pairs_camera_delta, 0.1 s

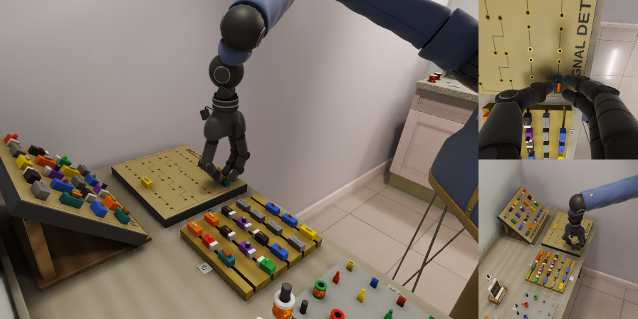R -41 37 824, -5 87 48, 75 -29 59, 14, tips 0 -19 175, 15 18 177, -15 18 177. Base. Camera 1261, 7 -88 -47

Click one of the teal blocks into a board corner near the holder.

position x=+3 y=-13 z=-8 grip=+1 thumb thumb_x=+0 thumb_y=+0 thumb_z=+0 index index_x=+0 index_y=+2 index_z=+1 middle middle_x=+0 middle_y=+2 middle_z=+1 | base forward=+0 left=+0 turn_left=+0.0
